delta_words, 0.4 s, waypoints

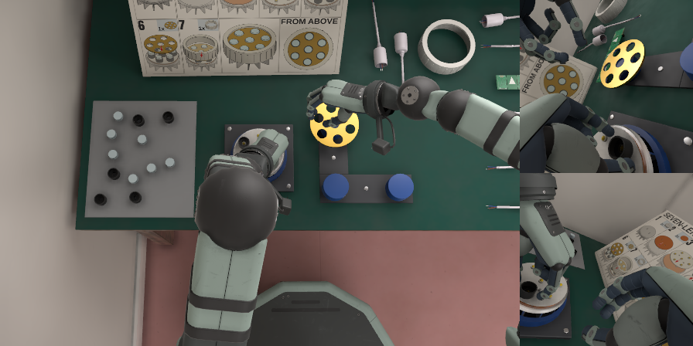R 118 975 333, -33 93 -16, -81 -19 55, 17, tips 12 25 104, 20 55 105, 5 55 105, -9 34 55. L 33 1041 272, 0 100 0, -48 0 -87, 18, tips 13 -18 105, 13 -61 106, 6 -37 59, -8 -34 52. Base. Camera 1106, 1 97 23, 100 -1 0

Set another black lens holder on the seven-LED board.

R right 0 open 1t500500500i500500500m500500500r500500500 L left 35 up 25 away 17 open 1t500501499i500499499m500500503r500500502 B500500500
